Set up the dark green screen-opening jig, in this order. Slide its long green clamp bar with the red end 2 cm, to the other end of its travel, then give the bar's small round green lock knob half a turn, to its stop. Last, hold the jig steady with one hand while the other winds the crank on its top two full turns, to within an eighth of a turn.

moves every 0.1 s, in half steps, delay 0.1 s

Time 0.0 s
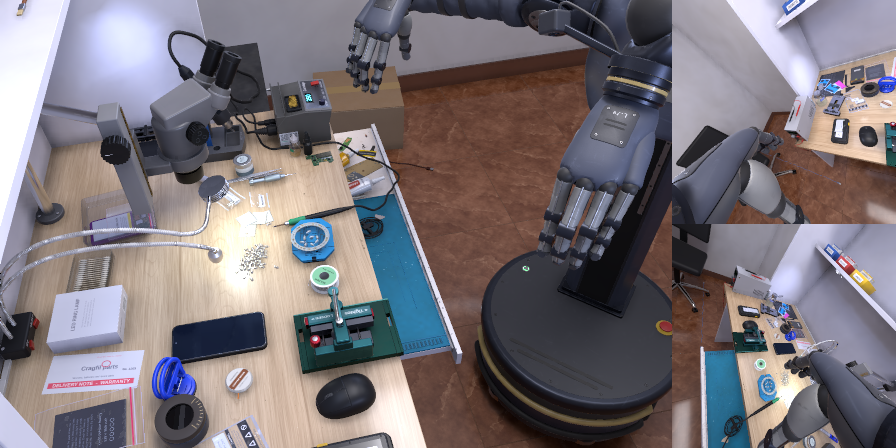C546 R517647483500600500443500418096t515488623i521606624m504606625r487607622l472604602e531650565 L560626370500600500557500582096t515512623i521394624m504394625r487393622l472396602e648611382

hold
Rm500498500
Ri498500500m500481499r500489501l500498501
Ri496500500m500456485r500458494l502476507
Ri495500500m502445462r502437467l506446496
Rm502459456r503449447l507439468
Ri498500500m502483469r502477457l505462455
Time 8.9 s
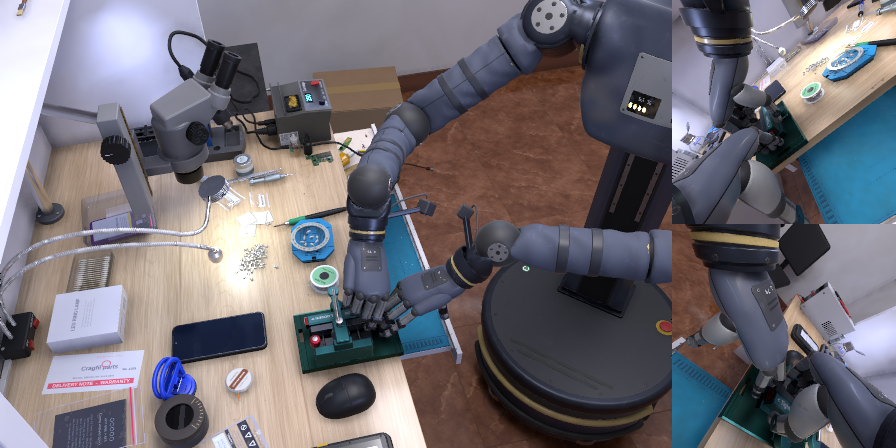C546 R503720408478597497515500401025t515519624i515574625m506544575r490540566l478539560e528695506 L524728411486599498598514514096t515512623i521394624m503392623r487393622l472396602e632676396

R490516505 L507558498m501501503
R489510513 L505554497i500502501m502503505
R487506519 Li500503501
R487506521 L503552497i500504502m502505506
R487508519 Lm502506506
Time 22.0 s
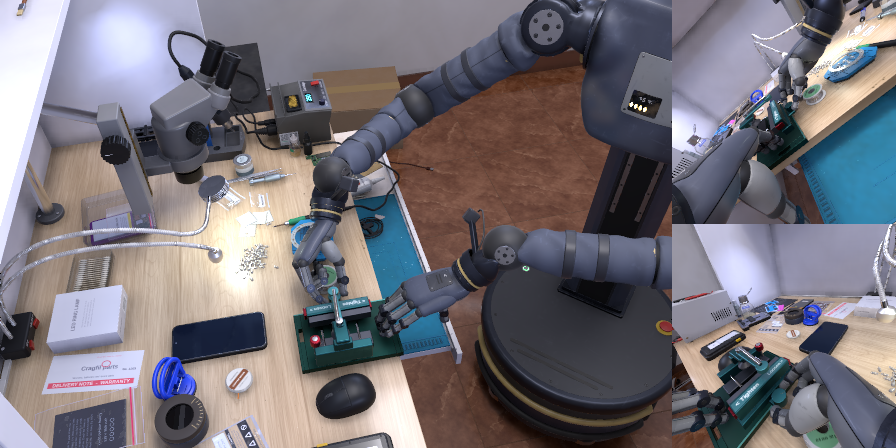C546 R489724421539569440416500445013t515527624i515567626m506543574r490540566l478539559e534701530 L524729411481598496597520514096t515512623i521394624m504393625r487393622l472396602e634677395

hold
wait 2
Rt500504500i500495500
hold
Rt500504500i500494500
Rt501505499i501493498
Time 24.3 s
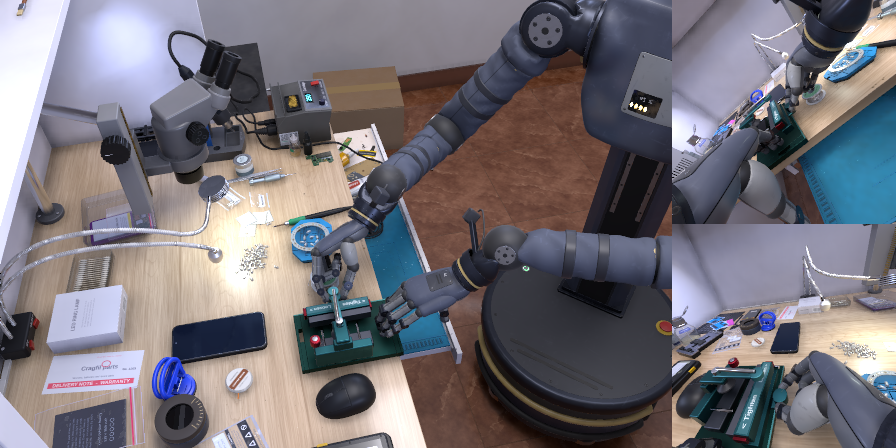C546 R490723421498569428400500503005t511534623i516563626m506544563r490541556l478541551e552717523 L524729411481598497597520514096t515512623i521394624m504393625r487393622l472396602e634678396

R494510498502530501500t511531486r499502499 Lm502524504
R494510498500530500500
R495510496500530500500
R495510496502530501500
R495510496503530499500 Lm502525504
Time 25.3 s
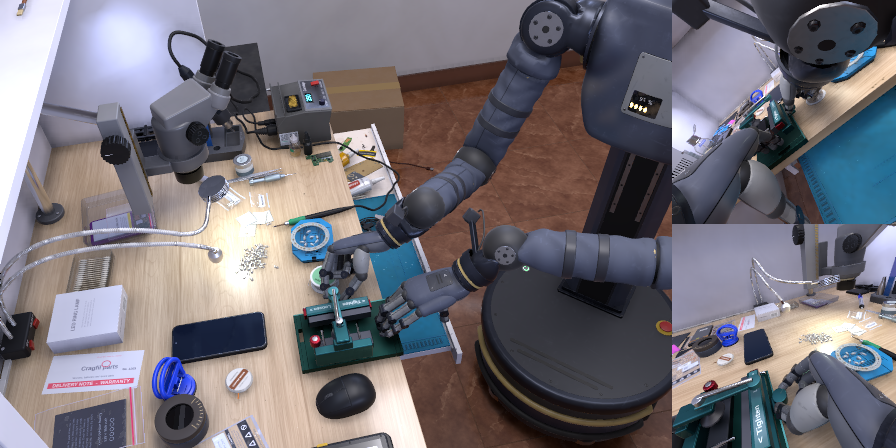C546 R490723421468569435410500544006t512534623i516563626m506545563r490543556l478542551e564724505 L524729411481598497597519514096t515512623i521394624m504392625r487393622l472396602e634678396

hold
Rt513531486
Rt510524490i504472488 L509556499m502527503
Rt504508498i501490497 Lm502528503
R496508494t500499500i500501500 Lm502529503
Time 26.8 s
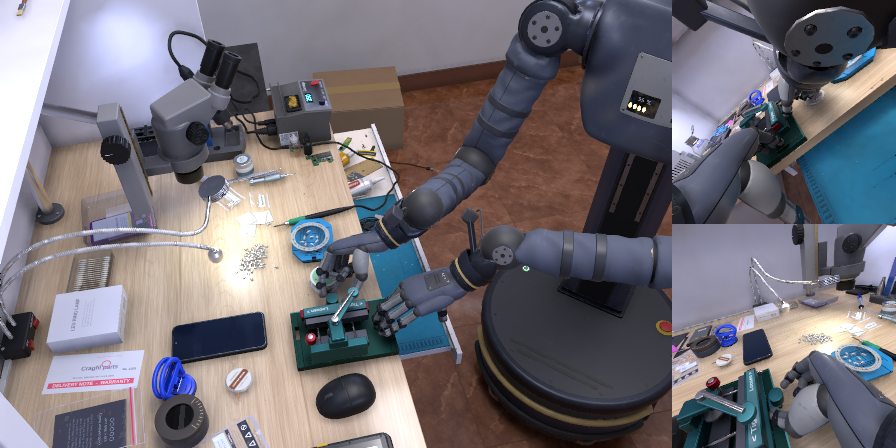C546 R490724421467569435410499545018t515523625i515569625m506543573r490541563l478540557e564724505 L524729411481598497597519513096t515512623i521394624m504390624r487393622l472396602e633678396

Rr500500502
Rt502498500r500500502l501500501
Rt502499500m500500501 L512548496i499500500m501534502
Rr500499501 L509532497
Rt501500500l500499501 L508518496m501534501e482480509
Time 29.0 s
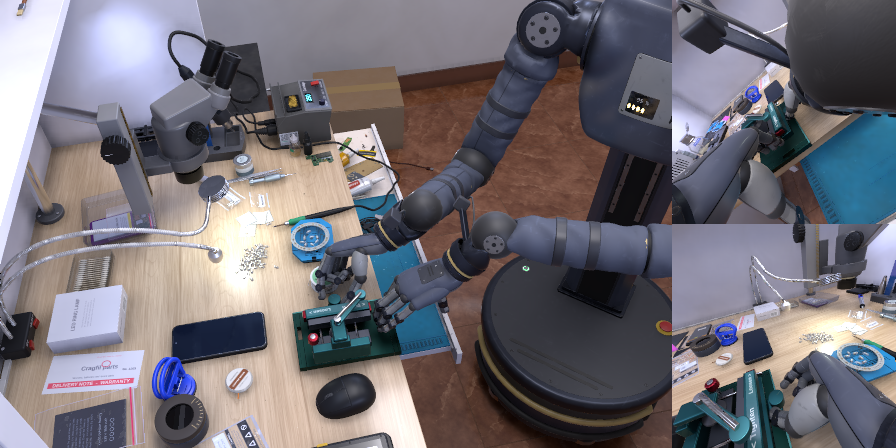C546 R489724421468569436411500545016t515525624i515569625m506543574r490540566l478539560e565724505 L524724411491600499599509514096t515512623i521396625m504394625r487393622l472396602e630672396

L494506498500502500500
L491514497
L494520500500502500500
L499524502
L506526502
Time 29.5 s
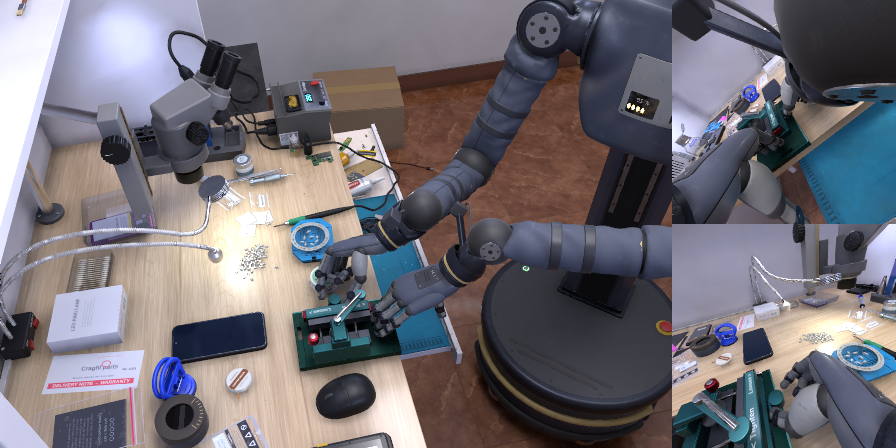C546 R490724421468569436411500545016t515525624i515569625m506543574r490540566l478539560e565724505 L522727411491600499599509513096t515512623i521396625m503394625r487393622l472396602e629673398

L508534503
Rt500502500 L508542501
Rt500501500 L510550501
Rt500499500 L508548501m502504503
L506546500
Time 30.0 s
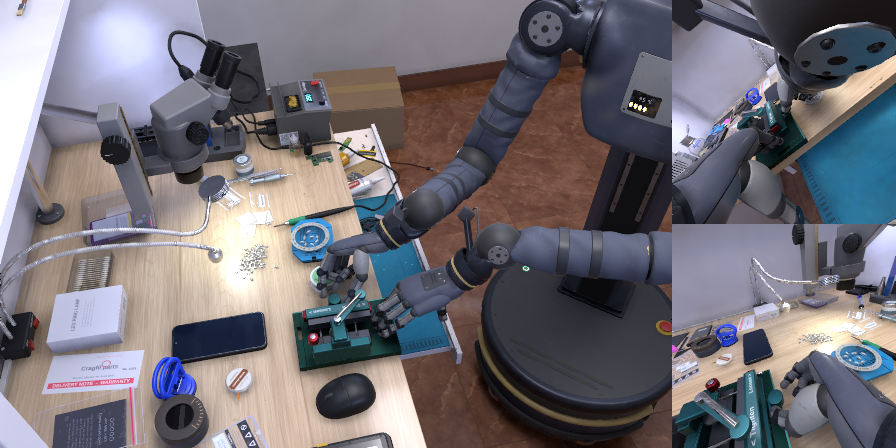C546 R490724421467569436411499545015t515526624i515569625m506543574r490540566l478539560e565723505 L524729411484599497598516513096t515512623i521392623m503389622r487393622l472396602e632676397

Lm502508505
Lm503509505
R494504498 Lm503510505
R494494500e489498503 Li500503501m503511505
R492482504 Lm503511506
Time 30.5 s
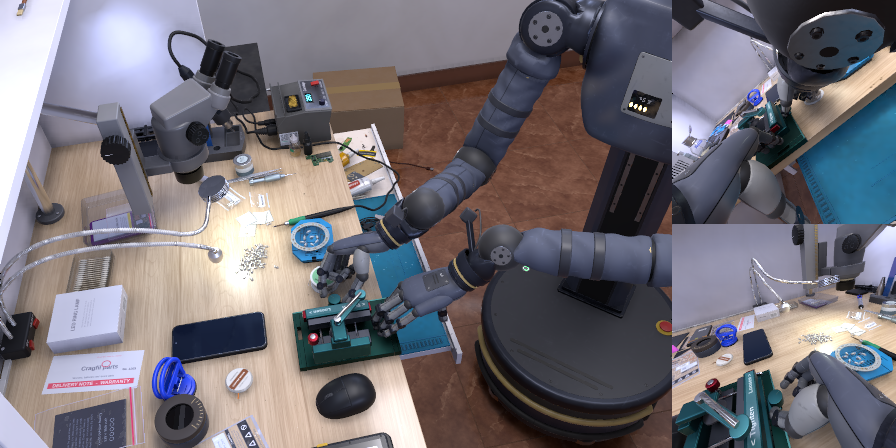C546 R490723422467569436411499545016t515525624i515569625m506543574r490540566l478539560e564723506 L524729411483598497598517513096t515512623i521393624m503389623r487393622l472396602e633677396

R492476506501498498500 Li500503501m503512506
R491478508501494498500 Lm504513505
R490490505501480498500 Lm504513505
R489502501501468498500 Lm504514504
R487508500500464500500 Lm504515504
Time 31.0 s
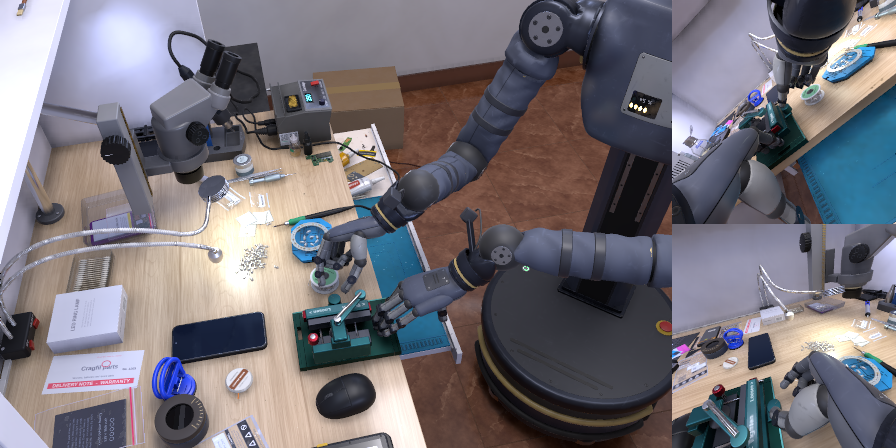C546 R490717423477570432405500532016t515525624i515569625m506543574r490540566l478539560e559722511 L523729411482598497598518513096t515512623i521396625m503390625r487393622l472396602e633677396

R487508500500464500500 Lm504515504
R487508500501464498500e461478553 Li500499500m504516504
R488506498501464498500e460472550 Lm504516504
R490506499501464498500e461470546 Lm504517504
R490506499501464498500
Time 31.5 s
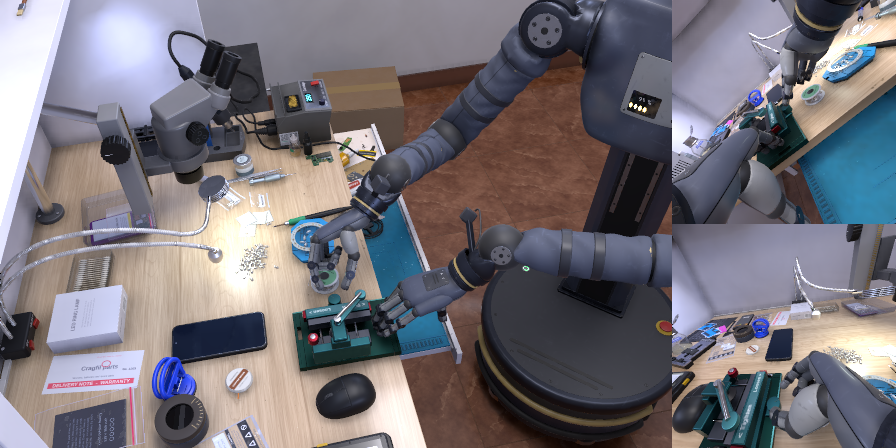C546 R489717423501570428400500498016t515525624i515569625m506543574r490540566l478539560e549716524 L523729411482598497598518513096t515512623i521395624m504390625r487393622l472396602e633677396

R490508499500464500500 Li500499500m504518504
R488508498498464499500 Lm504519504
R488508498499464497500
R488504498501464498500 Lm503520504
R491506497501464498500
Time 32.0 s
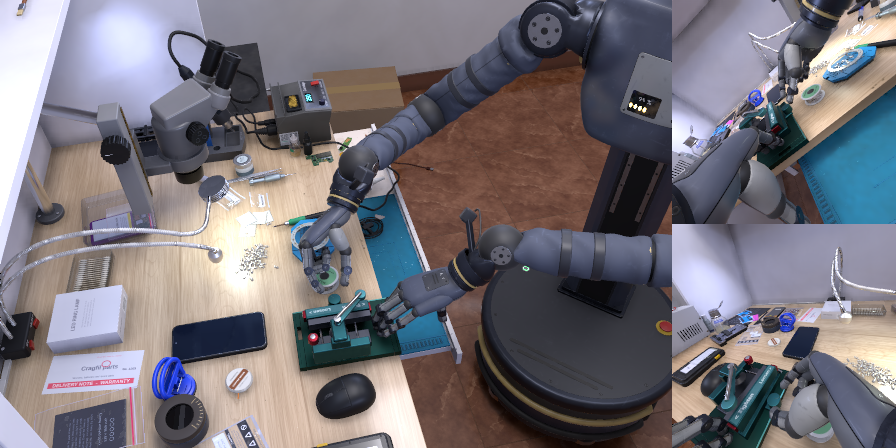C546 R489718424526570433407499464016t515525624i515569625m506543574r490540566l478539560e538705532 L523729411482598497598518513096t515512623i521395624m504391625r487393622l472396602e633677396

R491508495501466498500 Lm503521504
R493516489500476500500
R495524484500486500500 Lm504522504
R497528482
R497526484 Li500498499m503523504
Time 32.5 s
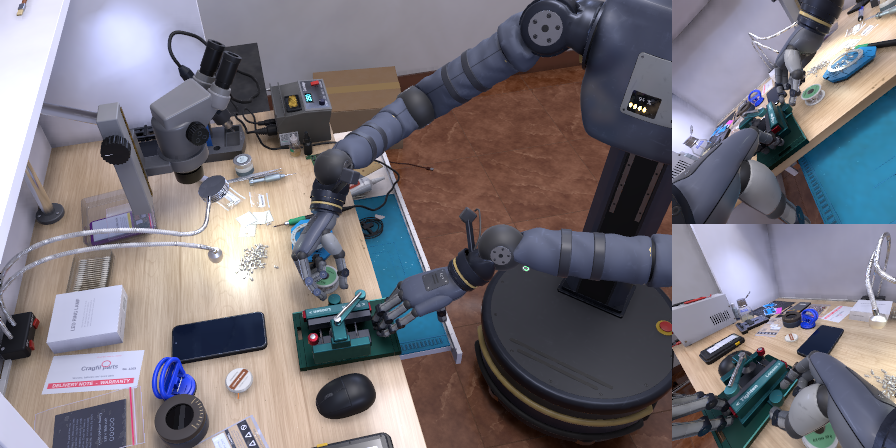C546 R489721421538570439416499446016t515525624i515569625m506543574r490540566l478539560e535702530 L523729411482598497598518513096t515512623i521395624m504391625r487393622l472396602e633677396

R496522486
R496518488
R496512492 Lm503524504
Lm503524503
Li499496498m503525503
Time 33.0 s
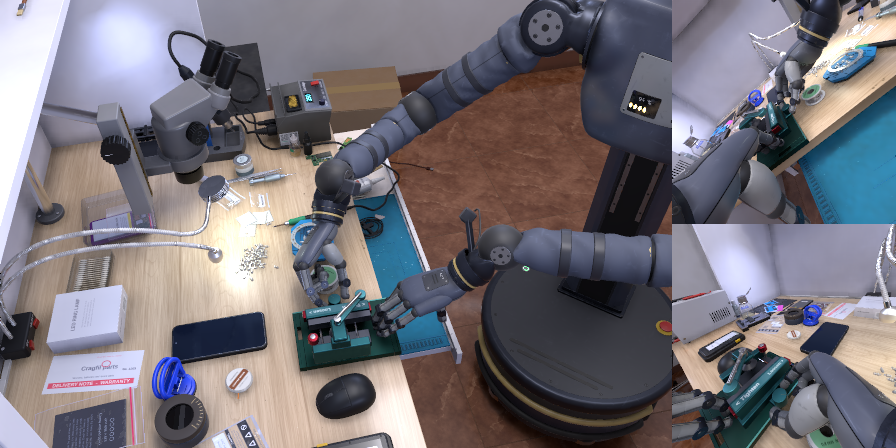C546 R489724420538570439415499447016t515525624i515569625m506543574r490540566l478539560e535703528 L523729411482598497598518513096t515512623i521396625m504392625r487393622l472396602e632677396

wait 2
Li500495498m503525503
Lm503526503
R497504497
hold
Li500499499m503526503
Lm503527503
Ri500499500 Li501499500
Rt500504500i500495500
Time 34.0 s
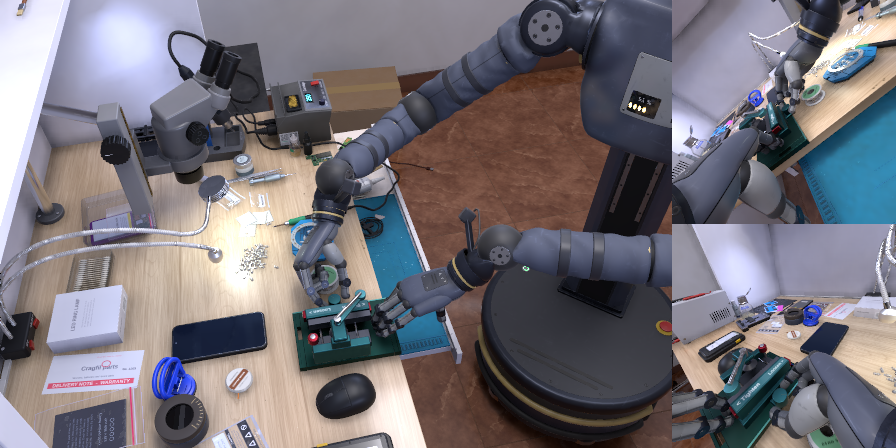C546 R489724420538570439415500447016t515525624i515569625m506543574r490540566l478539560e535703528 L523729411482598497598518513096t515512623i521396625m504392625r487393622l472396602e632677397

Lm503527503
Ri500495500 Lm503528503
Rt500503501i500499500
Rt500503501
Rt500504500
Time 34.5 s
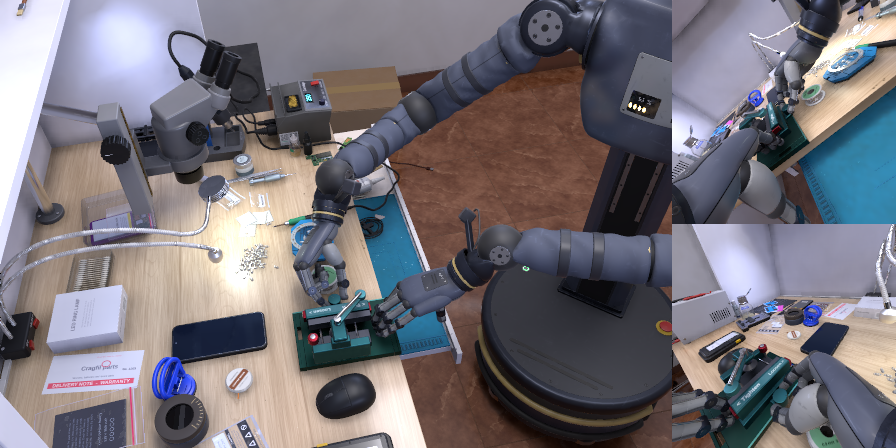C546 R489724419538570439415499447010t515530625i515565626m506543574r490540566l478539560e535703528 L523729411483598497598518513096t515512623i521394624m504392625r487393622l472396602e632677397

Rt500507498i501490498r500500499
Rt502520493i504477492m500500497r500500497l501501498
Rt503531486i506466484
Rt504534484i507465482m500500497r500500497l501501497
R495504503t504534484i506464482m500500497r500500497
R493504508m500500497r500500497l501500498
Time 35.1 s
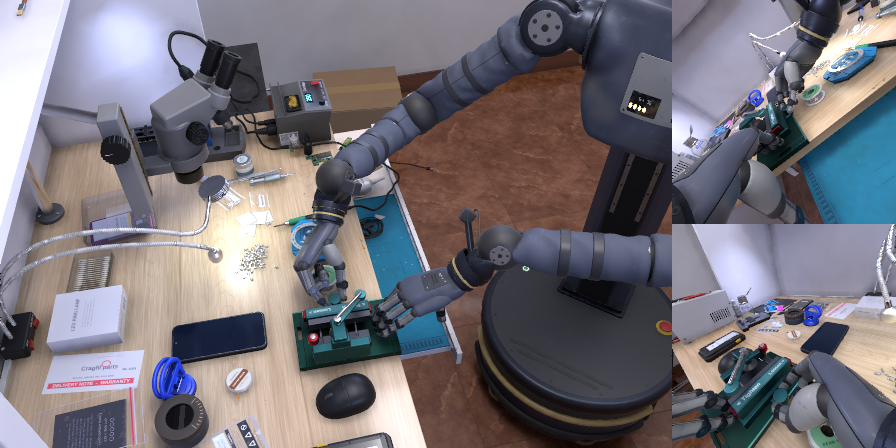C546 R489724420538570439415500447006t515532624i515563625m506543571r490540562l479540557e535703528 L523729411482598497598518513096t515512623i521394624m504392625r487393622l472396602e632677397

R492504512m500500497r500500497l500500498
R494504513m500500497r500500497l500500498
R495506509501504498500
R495506503501510498500m500500497r500501497l500501498
R496506499501518498500
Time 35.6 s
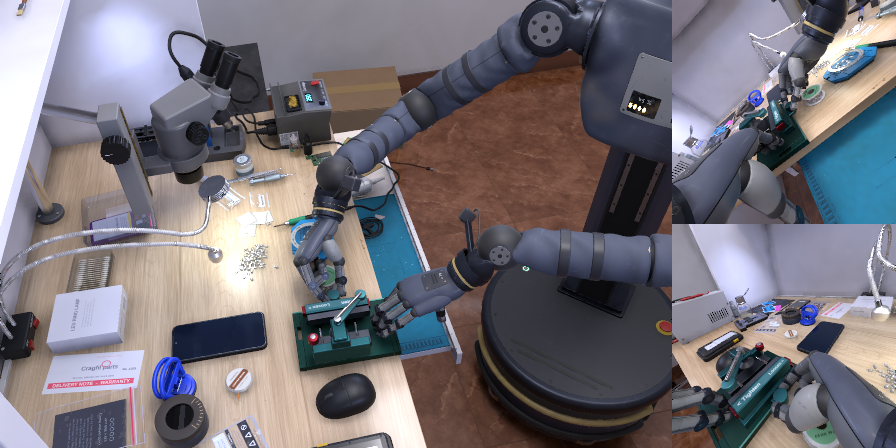C546 R489724422536570438414500450006t515532624i516563626m507543566r490540559l478540554e536704530 L523729411482598497598518513096t515512623i521394624m504392625r487393622l472396602e632677397

R498506499500526500500m500500497l500501498
R497506501500528500500
R497506501501528498500m500501498r500501499l500501498
R497506501501530498500t506529487i506467484
R497506501500530500500t508532485i507464481m500501499r500501499 Lm503528504
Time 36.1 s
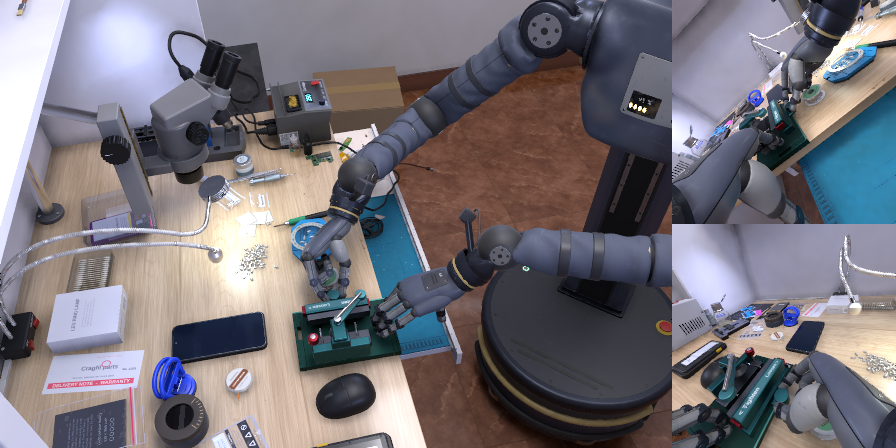C546 R490723422520569431404500473005t512534623i516564626m507544563r490541556l478542551e543710530 L523729411483598497598518513096t515512623i521394624m504392625r487393622l472396602e632677397

R495506503502530501500r500502499
R495506503502530501500i507463481
R497508503500530500500
R497508503500530500500e534524473 Lm503528503
R497506503501530498500e531522470
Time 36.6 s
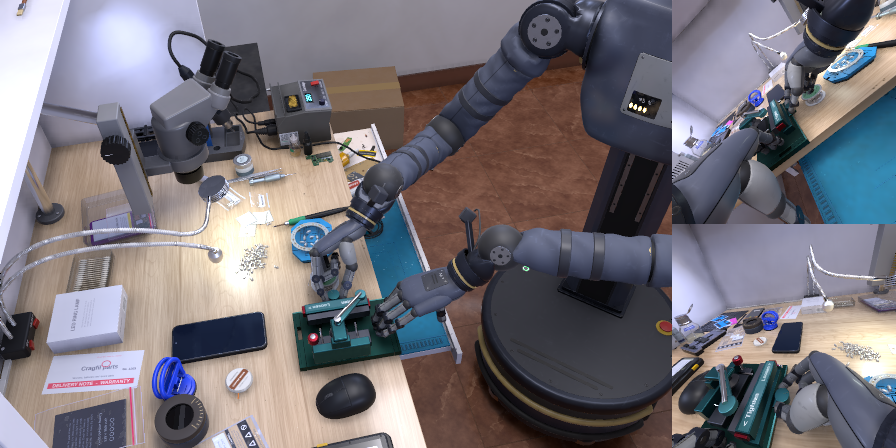C546 R490723421500569428400499499005t512534623i516564626m507545562r490543556l478542550e552718523 L523729411482598497598518513096t515512623i521394624m504392625r487393622l472396602e632677397

R497506503503530499500t510531485 Lm503529503
R497506503502532501500
R497506503500532500500
R499506504501530498500 Lm503529502
R499506504503530499500
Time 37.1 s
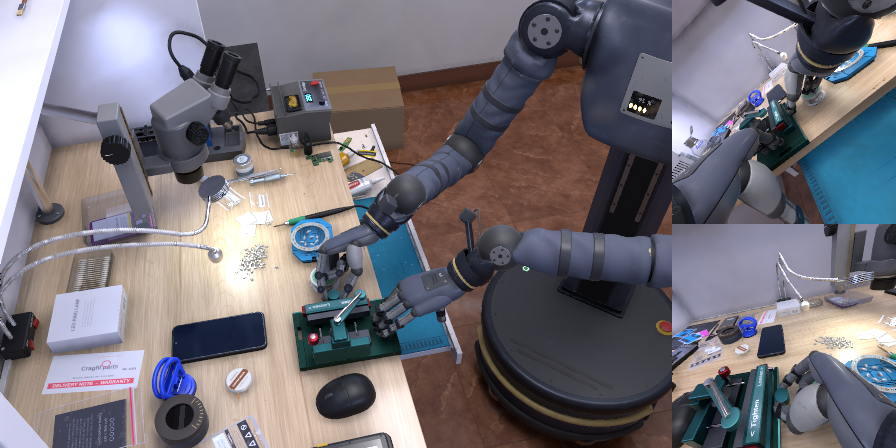C546 R490724421481569430403500526006t513534623i516564626m507545562r490543556l478542550e561723513 L523729411482598497598518513096t515512623i521394624m504393625r487393622l472396602e632677396

R499506504503530499500
R498506499500530500500
R497506497500524500500t511532485
hold
R494506498503504499500
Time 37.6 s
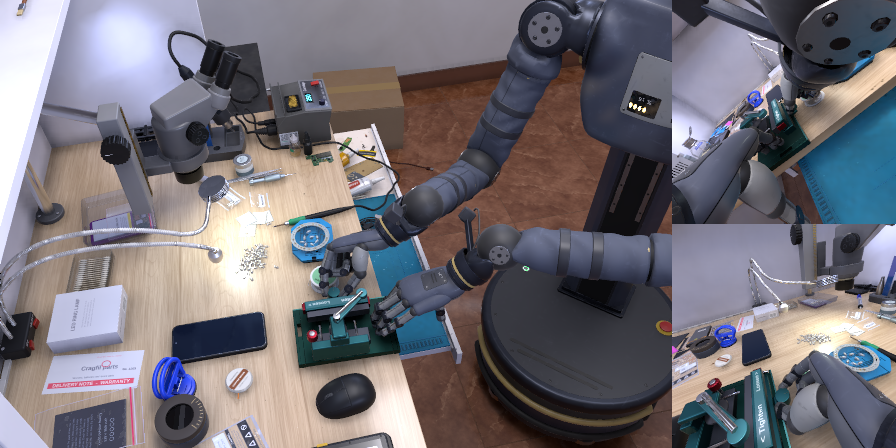C546 R490723422467569435411500545005t511534623i516564626m507545562r490543556l478542550e567725504 L523729411482598497598518512096t515512623i521394624m506393625r487393622l472396602e632677397

R495506496t514531486e494498498 Lm501529502
hold
R496506494500502500500 Lm500530502
hold
hold
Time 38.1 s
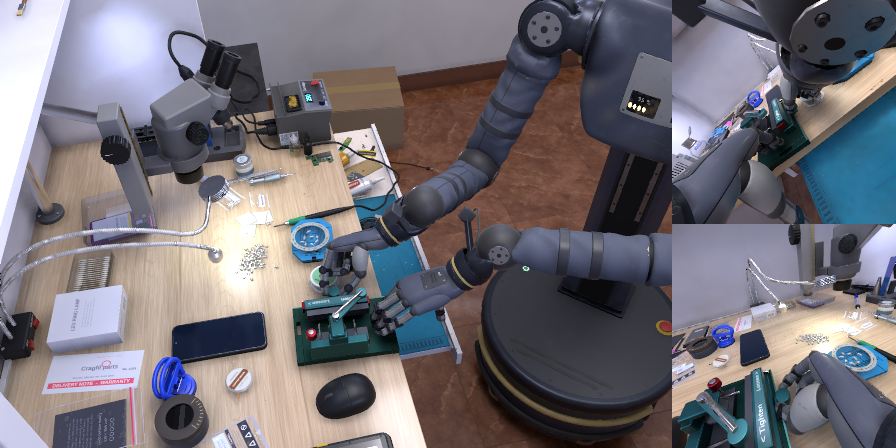C546 R490723423467569436411500546005t511535623i516564626m507545562r490543556l478542550e566724505 L523729411483598497598518512096t515512623i521394624m506392625r487393622l472396602e632677397

R494506494t516531486 L511546497m500530502
R494506494500498500500t511521493i504475490
R494506494500490500500t503505499i501494499 Lm500530502
R494504494500484500500t499499500i499501500
R494502494500480500500t497498500i496502500 Lm499531502
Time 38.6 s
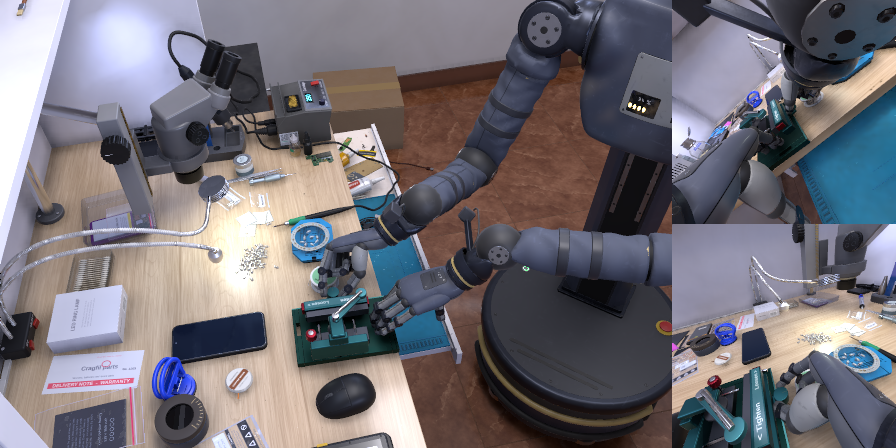C546 R490724423471569434408500540007t512534623i518565627m507545562r490543556l478542550e565724507 L522729412483598497598517512096t515512623i521394624m505392625r487393622l472396602e632677397

R495506496500480500500t499496500i499503499
R497506497500486500500t500496500i499503499
R495506496500492500500
R495506496500492500500i499501500
R496506499502490501500t500498500
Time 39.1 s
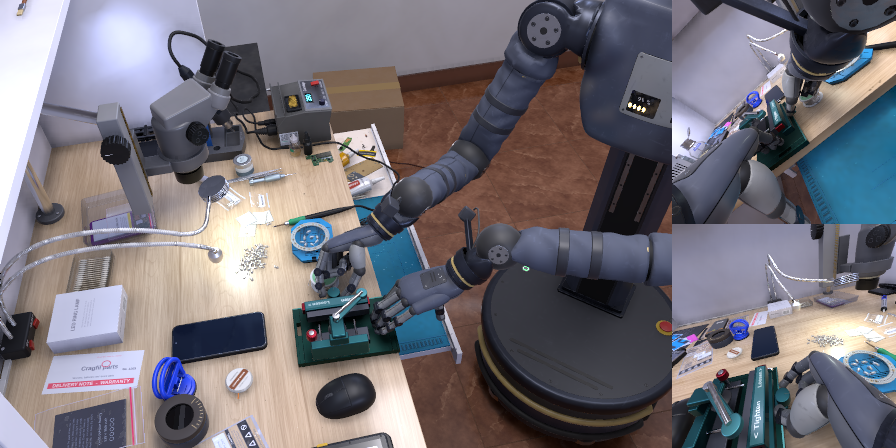C546 R490724422480569431404500528012t511530623i516569626m507545562r490543556l478542550e562723512 L523729412483598497598518512096t515512623i521394624m504392625r487393622l472396602e632677397

R494506506501484498500
R490506511501476498500t501499501i499499500m500499504r500499502l500499501 Lm501529503
R489506507500470500500t503499501m500498507r500498506l501498505e461478553
R491504501500466500500i499498499m500499509r500498504l500498504
R492506499501464498500t503499501m500500503r500497504l501499506
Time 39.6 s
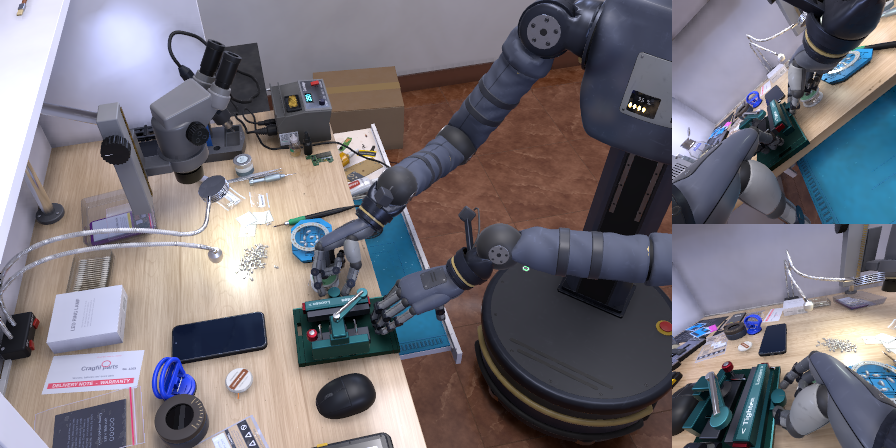C546 R490724424496569428400499505013t513528624i515568626m507543569r490541560l478540554e554719523 L523729412483598497598518512096t515512623i521394624m504393625r487393622l472396602e632677397

R491506497501464498500m500500502r500498504
R491504495500464500500m500500502l501499504
R493504496500464500500m500501503l500500502
R492504497501466498500m500500502r500500502
R491504497501466498500m499500502r500501501l500500501
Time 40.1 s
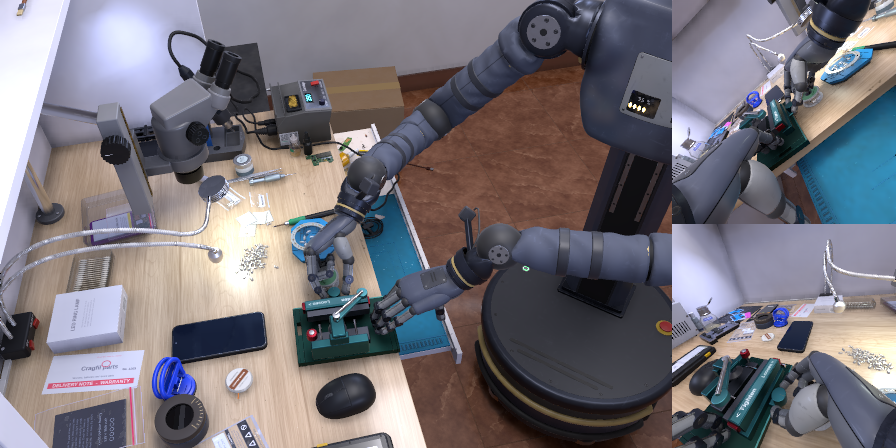C546 R489724424520570431404500471014t514527624i515567625m507543572r490539564l479539559e542708533 L523729412483598497598518512096t515512623i521394624m504392625r487393622l472396602e632677397

R491506495501464498500r500501501 Lm500529503
R491506495500468500500r500501501
R493504496m500501501
R497504497501496498500
hold
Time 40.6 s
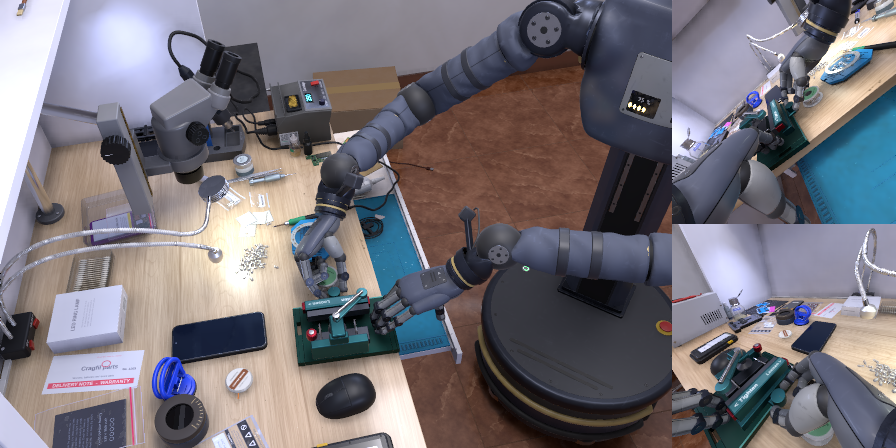C546 R489724424534570437412500452014t515527624i515567625m506543574r491540566l479539560e535702534 L523729412483598497598518512096t515512623i521394624m504392625r487393622l472396602e632677397

hold
hold
hold
hold
R497506495
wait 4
L508532494e486490510
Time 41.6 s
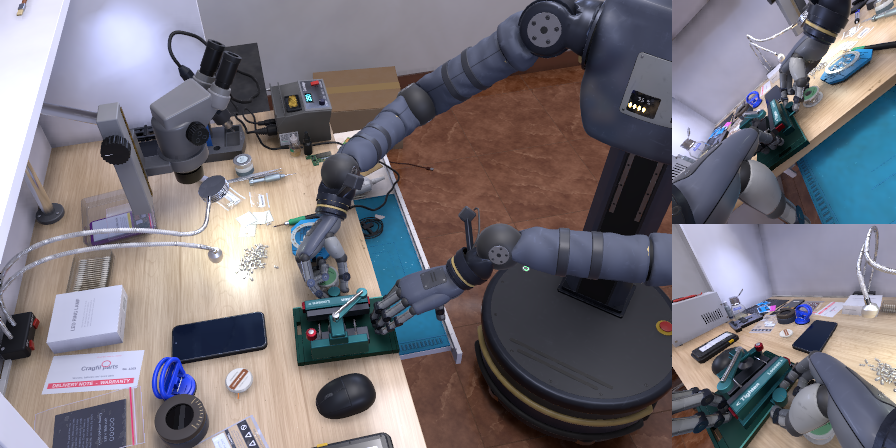C546 R489724424535570437412500452014t515527624i515567625m506544574r491540566l479539560e535702534 L523729412483598497598518512096t515512623i521394624m504392625r487393622l472396602e632677397

L506518496
L503504497
L504492499
L506484500m500523500
L502478501m500515499
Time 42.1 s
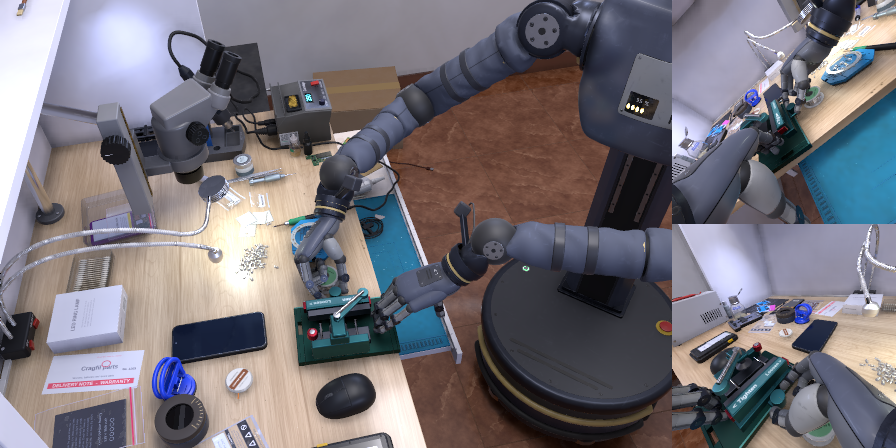C546 R489724424535570437412500452015t515526625i515567625m506544574r491540566l479539560e535702534 L523726412489599498599511513094t515512623i521394624m504413628r487393622l472396602e630673397

R500500500 L497480501501500496500m500494500
Lm500480500
Lm500478499
Rt501502499 Lm500483498
L500500500m500490498
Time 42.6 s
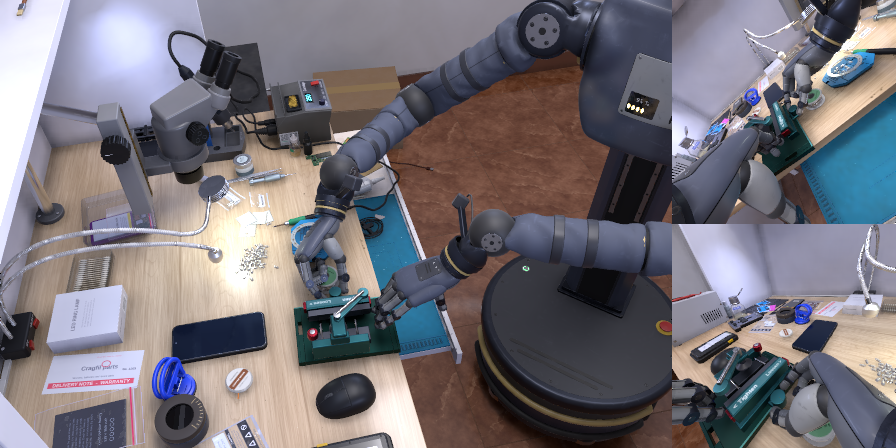C546 R489724423535570437412500452015t515526625i515567625m506544574r491540566l479539560e535702534 L523723412491600499599509513096t515512623i521394624m504401627r487393622l472396602e629671397

hold
Rt501502500 Lm500498499
hold
L503506499500502500500
L503518497500506500500
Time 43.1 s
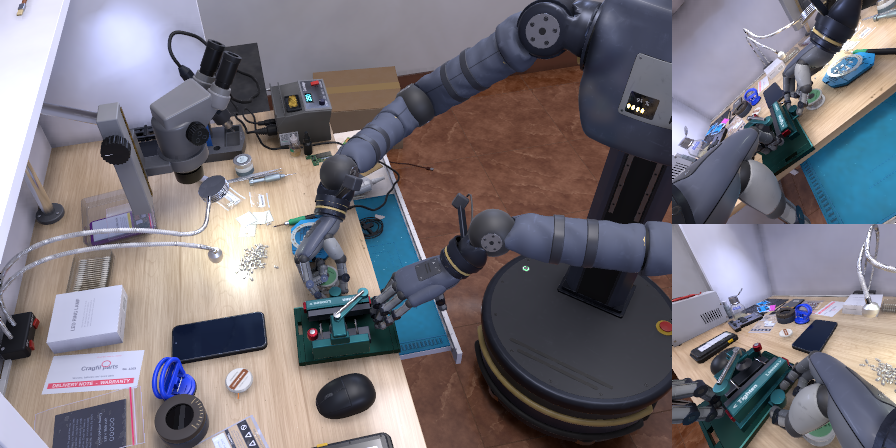C546 R489724424535570437412500452014t515526624i515567625m506544574r491540566l479539560e535702534 L523723412491600499599509512096t515512623i521394624m504394625r487393622l472396602e629671397

L503526497500506500500
Rt500502500 L503526499500504500500
L504524499
L508530501
L509538499
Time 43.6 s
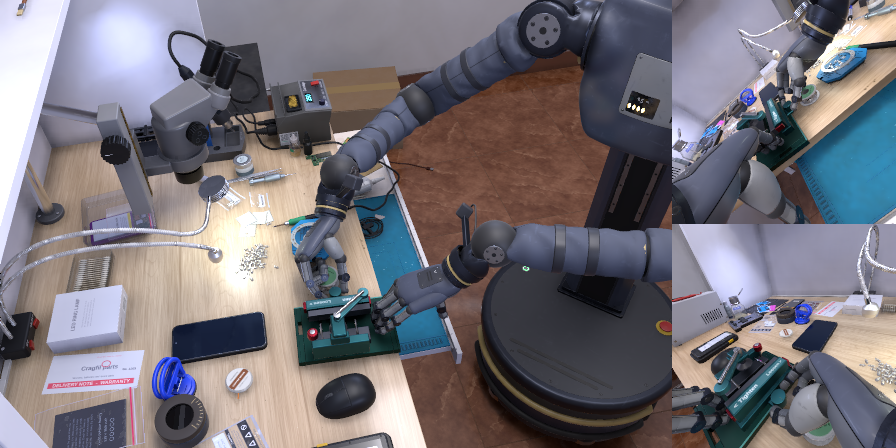C546 R489724424535570437412500452013t515527624i515567625m506544574r491540566l479539560e536702534 L523728412489599499599511509096t515512623i521394624m503392624r487393622l472396602e631674397

L509548499m501502502
Rt500499500 L509550499e500510506
Rt500499500 L507548498i499502501m501505504
Lm502507505
Lm502508505
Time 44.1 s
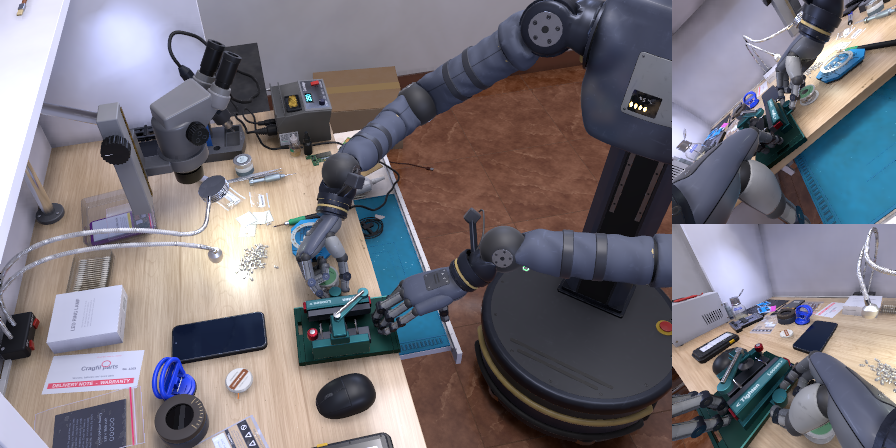C546 R489724424534570437412500452014t515527624i515567625m506544574r491540566l479539560e536702534 L524729412483599498598517509096t515512623i521392623m503389622r487393622l472396602e633676396

Li500504502m502509506
R495506496 Lm502510506
Li500504502m502511506
R494508494 Li500503501m502511505
Lm502512505
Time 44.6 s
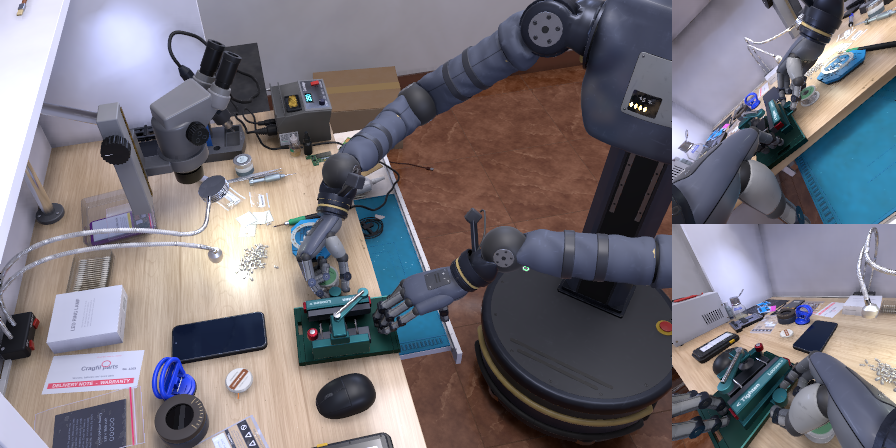C546 R490724424534570437412500452014t515527624i515567625m506544574r491540566l479539560e536702533 L524729412482598498598518509096t515512623i521395624m503390625r487393622l472396602e633676395

hold
R494506498 Lm502513504
Lm502514504
Rt500505500i500496500 Li500501500
Lm502515504
Rt500505500 Lm503515504
Rt500504499i500497499 Li500500501
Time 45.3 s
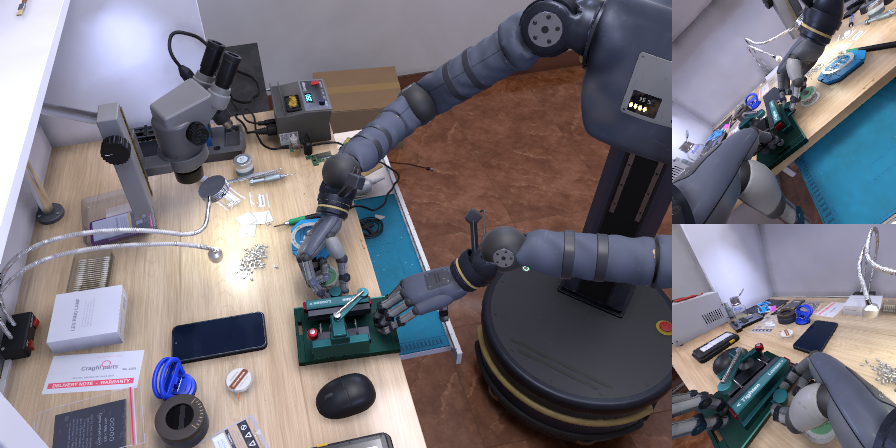C546 R490724424534570437412500452010t515530625i515565625m506544574r491540566l479539560e536702533 L524729412482598498598518509096t515512623i521396624m503391625r487393622l472396602e633676395

Rt502518494i503483495m500500498r500500498l500500498 Lm503516503
Rt503530487i505472488m500500497r500500497l501500497
R492508497500502500500t504535484i506467484m500500497 Lm502517504
R494506498500510500500t504534484m500500497r500500497l501501497 L506546500i500499499m502518504
R496506499501518498500t504534484m500500497r499500497
